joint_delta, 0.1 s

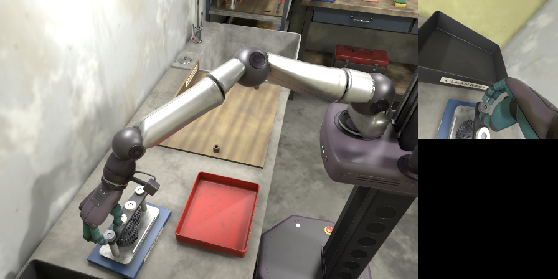R joints -14 75 52 43 -40 41 -18, 669 438 991, 0 0 -100, 51 86 0, 23, tips 15 27 125, 24 65 126, 6 65 126, -10 40 66, -22 39 59. Torso joints 773. Base. Camera 357 810 1697, 13 -72 -68, -98 -20 1

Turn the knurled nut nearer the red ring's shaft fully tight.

R500500500501500500500483t501517495i498491497m500491496r500500498l501500499 B500500500
